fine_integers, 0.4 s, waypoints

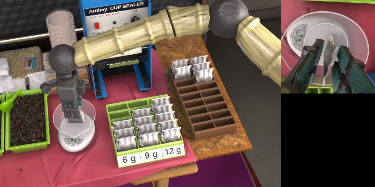R 923 -99 105, 1 0 -100, 42 -91 1, 26. Base. Camera 235 640 1274, 34 -58 -74, -87 -48 -2
92343,-9897,10519,30616,6748,142,2600,0,0,0

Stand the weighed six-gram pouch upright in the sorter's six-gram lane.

92346,-9949,10529,30631,6746,173,700,-2,8,-1
